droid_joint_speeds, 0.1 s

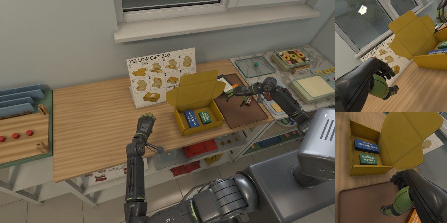R joints 43 42 -34 97 66 -75 -14, 525 -198 106, 1 0 -100, 68 74 1, 71, tips 15 4 124, 21 90 125, 4 90 125, -12 90 122, -27 92 108. L joints -4 58 0 106 95 -29 -39, 501 322 117, 49 -30 -82, -70 42 -58, 25, tips 15 -27 125, 22 -67 125, 4 -67 126, -13 -67 121, -27 -70 109. Torso joints 392. Base. Camera -2 466 980, 53 -24 -82, -31 -95 7

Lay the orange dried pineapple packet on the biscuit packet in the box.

[0.11, 0.05, 0.12, -0.49, -0.17, 0.13, 0.10, 0.26, 0.000, 0.000, 0.000, 0.000, 0.000, 0.000, 0.000, 0.000, 0.000, 0.000, 0.000, 0.000, 0.000, 0.000, 0.000, 0.01, 0.00, -0.01, -0.01, 0.00, 0.00, 0.00, 0.74, 0.000, 0.000, 0.000, 0.000, 0.000, 0.000, 0.000, 0.000, 0.000, 0.000, 0.000, 0.000, 0.000, 0.000, 0.000, 0.000, 0.000, 0.000, 0.00]
